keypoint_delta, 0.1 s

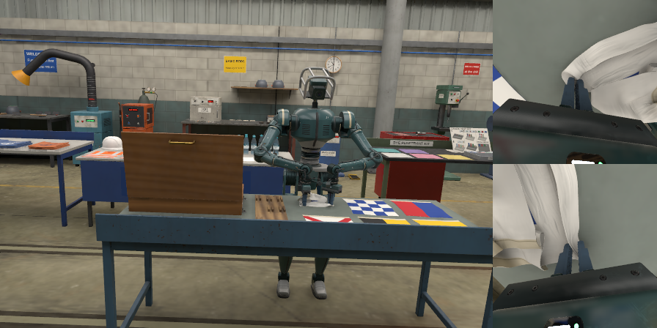R 365 659 2094, 0 100 0, -1 0 -100, 13. L 525 658 2111, -1 100 -1, -74 0 68, 5. Base. Camera 663, 1 20 98, 100 -3 0

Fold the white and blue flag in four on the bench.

R500504500499500495499500508 L501503500497500504504500498 B500500500
